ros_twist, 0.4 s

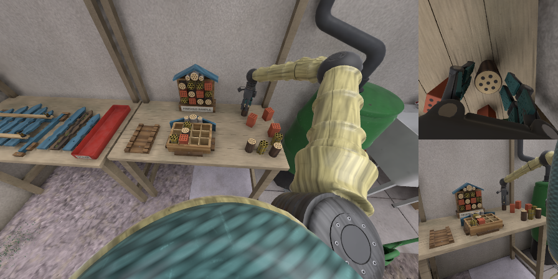R 799 -682 89, 0 0 -100, 54 -84 0, 65. Head -26 49. Camera 120 -36 736, 58 -28 -76, -44 -90 0

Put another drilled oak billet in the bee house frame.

twist: {linear: {x: -0.002, y: 0.002, z: -0.001}, angular: {x: 0.00, y: 0.00, z: 0.00}}
gripper: {position: 0.042}
head: {pan: 0.00, tilt: 0.00}
